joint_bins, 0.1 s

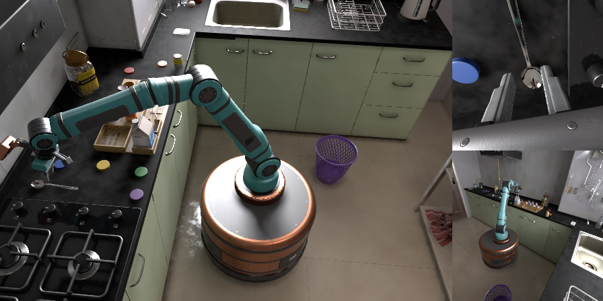R joints -121 25 75 -8 67 29, -375 779 898, -2 26 -97, -100 -7 0, 32. Base. Camera -1121 21 1953, 68 9 -73, 15 -99 2

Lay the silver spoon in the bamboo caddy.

128 129 130 128 125 128 75 128 128 128
